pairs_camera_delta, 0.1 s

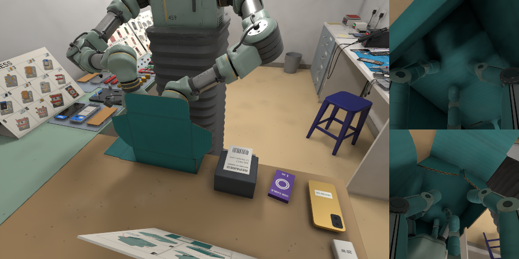R -179 -11 751, 14 80 58, 36 -59 73, 44, tips 0 -30 147, 26 15 147, -26 15 147. L -46 88 772, 4 79 61, -39 57 -72, 44, tips 0 30 146, 26 -15 146, -26 -15 146. Base. Camera 555, -4 -79 -61

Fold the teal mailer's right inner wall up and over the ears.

R: position x=+0 y=+1 z=+0 rotation rx=+0.2 ry=+0.0 rz=-0.1 grip=+1 thumb thumb_x=+0 thumb_y=+1 thumb_z=+0 index index_x=+0 index_y=+0 index_z=+0 middle middle_x=+0 middle_y=+0 middle_z=+0 | L: position x=+1 y=+5 z=+6 rotation rx=+0.0 ry=+0.0 rz=-0.1 grip=+11 thumb thumb_x=+0 thumb_y=+1 thumb_z=+0 index index_x=+3 index_y=+1 index_z=+1 middle middle_x=-13 middle_y=-7 middle_z=+2 | base forward=+0 left=+0 turn_left=+0.0
